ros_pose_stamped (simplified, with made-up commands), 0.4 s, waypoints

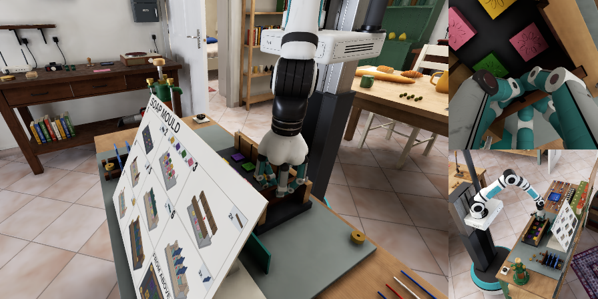R 467 378 85, 1 0 -100, 0 100 0, 12, tips 0 -10 143, 11 -9 145, 6 15 146, -7 15 146, -11 -9 145. Base. Camera 782 674 441, -43 -74 -52, -86 50 0
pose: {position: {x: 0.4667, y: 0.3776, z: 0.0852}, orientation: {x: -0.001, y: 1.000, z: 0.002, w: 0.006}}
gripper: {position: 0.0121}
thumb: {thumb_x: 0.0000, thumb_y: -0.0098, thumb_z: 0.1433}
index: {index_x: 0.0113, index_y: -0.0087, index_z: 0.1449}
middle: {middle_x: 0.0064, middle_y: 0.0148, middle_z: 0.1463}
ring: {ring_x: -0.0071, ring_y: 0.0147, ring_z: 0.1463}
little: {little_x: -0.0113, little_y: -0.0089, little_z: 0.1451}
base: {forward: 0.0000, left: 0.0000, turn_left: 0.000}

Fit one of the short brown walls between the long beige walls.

pose: {position: {x: 0.4672, y: 0.3755, z: 0.0840}, orientation: {x: 0.000, y: 1.000, z: 0.001, w: 0.006}}
gripper: {position: 0.0163}
thumb: {thumb_x: 0.0000, thumb_y: -0.0130, thumb_z: 0.1426}
index: {index_x: 0.0148, index_y: -0.0093, index_z: 0.1443}
middle: {middle_x: 0.0089, middle_y: 0.0169, middle_z: 0.1455}
ring: {ring_x: -0.0097, ring_y: 0.0168, ring_z: 0.1457}
little: {little_x: -0.0148, little_y: -0.0095, little_z: 0.1445}
base: {forward: 0.0002, left: -0.0001, turn_left: 0.000}
